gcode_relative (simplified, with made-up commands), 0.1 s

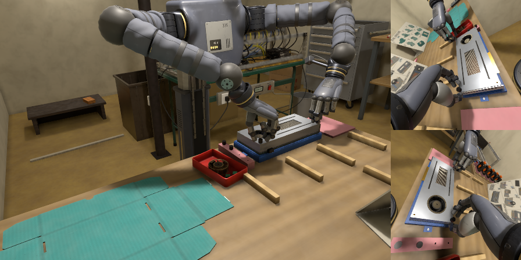R 508 -135 80, 0 0 -100, 37 93 0, 20, tips 15 29 124, 24 64 125, 6 64 125, -10 40 66, -22 39 59. L 516 119 79, 0 0 -100, -29 96 0, 21, tips 15 -29 125, 23 -65 126, 7 -65 126, -10 -40 66, -22 -39 60. Base. Camera 1061 -686 468, -78 46 -43, 53 85 -4

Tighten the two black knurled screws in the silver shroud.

T1 G91 G1 X-0.4 Y0.2 Z0.3 A0.1 B-0.2 C5.6 S20.3
T2 G91 G1 X0.0 Y0.0 Z0.5 A0.1 B-0.2 C5.2 S21.1
